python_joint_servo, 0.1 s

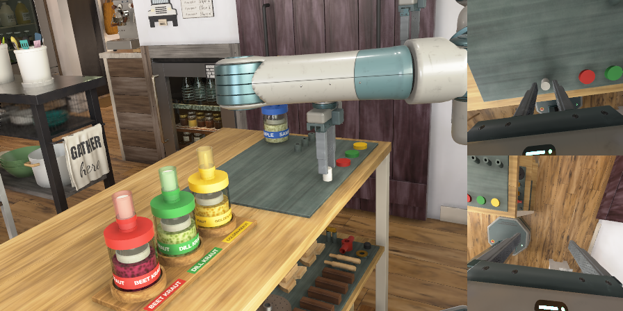R joints 117 86 -81 128 -65 116 -132, 348 -465 277, 0 0 -100, 0 -100 0, 128. L joints 91 29 -98 130 -94 83 -79, 429 85 48, 0 0 -100, -1 -100 0, 40. Torso joints 630. Base. Camera -35 1207 532, 53 -78 -34, -84 -53 -10
right.servo_j([2.035, 1.498, -1.415, 2.230, -1.133, 2.024, -2.304])
right.gripper.move(0.128)
left.servo_j([1.594, 0.509, -1.715, 2.277, -1.646, 1.456, -1.377])
left.gripper.move(0.040)
torso.move(0.630)
base.move(0.000, 0.000, 0.000)

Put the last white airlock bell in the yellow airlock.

left.servo_j([1.592, 0.506, -1.716, 2.276, -1.646, 1.456, -1.375])
left.gripper.move(0.009)
